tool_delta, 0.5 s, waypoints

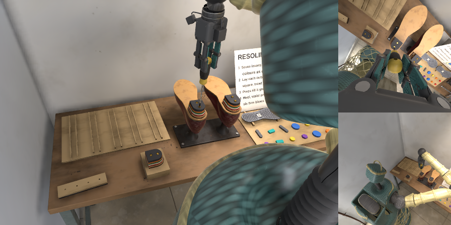R 135 420 708, 1 100 0, 81 -1 59, 30. Base. Camera 822, 2 67 74, 100 -3 0

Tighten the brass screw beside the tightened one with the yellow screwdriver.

R500500510500500543470 B501500500
